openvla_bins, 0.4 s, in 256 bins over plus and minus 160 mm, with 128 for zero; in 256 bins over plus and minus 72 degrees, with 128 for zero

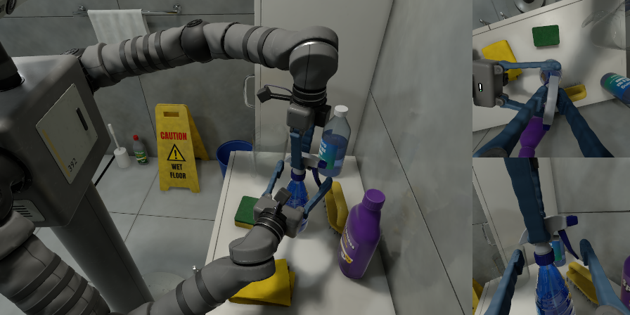R 161 44 719, 53 -58 62, 85 31 -42, 106. L 149 5 693, 5 75 66, 54 -57 62, 14. Camera 711, -5 -75 -65

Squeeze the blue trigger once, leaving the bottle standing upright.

128 128 128 128 128 128 219 128 128 128 128 128 128 104
